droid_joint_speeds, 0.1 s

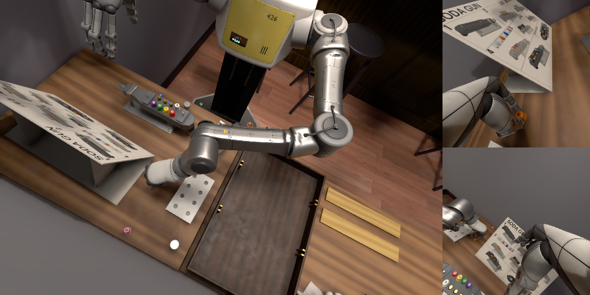R joints 89 81 -42 110 -91 98 -130, 515 -258 374, 0 0 -100, 100 0 0, 104, tips 9 -10 133, 25 112 135, 7 113 135, -11 113 131. L joints 82 31 -80 88 75 -46 20, 698 -88 40, 0 0 -100, -51 86 0, 3, tips 16 -35 134, 18 -61 135, 7 -47 75, -11 -44 67. Torso joints 656. Base. Camera 882 40 766, -46 1 -89, -34 92 19

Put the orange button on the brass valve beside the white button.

[0.00, 0.00, 0.00, -0.01, 0.00, 0.00, 0.00, 0.00, 0.000, 0.000, 0.000, 0.000, 0.000, 0.000, 0.000, 0.000, 0.000, 0.000, 0.000, 0.000, 0.21, 0.15, 0.12, 0.52, -0.23, -0.34, 0.76, 1.00, 0.000, 0.000, 0.000, 0.000, 0.000, 0.000, 0.000, -0.001, -0.014, 0.000, 0.000, -0.017, -0.001, 0.000, 0.000, 0.00]
